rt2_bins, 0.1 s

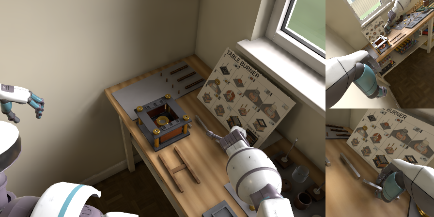R 642 -623 26, 11 9 -99, 88 -47 5, 22, tips 21 37 153, 33 79 155, 9 79 155. L 501 177 255, 1 0 -100, -50 86 -1, 58, tips 21 -19 153, 30 -97 154, 6 -97 155. Base. Camera -123 -447 1100, 66 10 -75, 15 -99 0

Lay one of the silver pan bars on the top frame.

0 128 128 126 128 128 128 208 128 128 128 128 128 128 128 128 128 128 128 128 128 128 128 131 128 128 128 128 128 128 128 128 128 128 128 128
